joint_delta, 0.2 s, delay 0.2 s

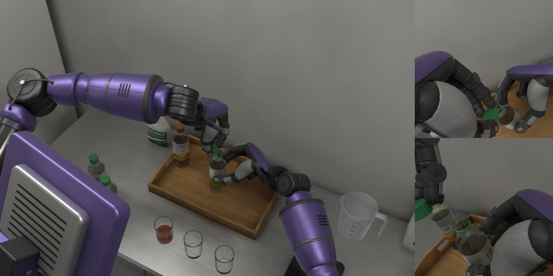R joints 65 35 -55 88 96 -49 33, 844 -50 121, -28 77 -57, 94 34 0, 54, tips 26 42 217, 41 122 219, 11 122 219, -18 75 98, -39 73 89. L joints 118 11 -92 87 77 -88 82, 794 -44 297, -1 -1 -100, -100 -9 1, 21, tips 26 -57 217, 42 -106 220, 11 -102 218, -18 -75 98, -39 -74 89. Torso joints 434. Camera -192 -586 1491, 61 34 -72, 49 -87 0

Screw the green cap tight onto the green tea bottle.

R501500500501499499502485t502525495i499488498m500488496r500500500l501500500 L493439459410487451603485t502481494i498512497m500507497r500499499l501501501 T499
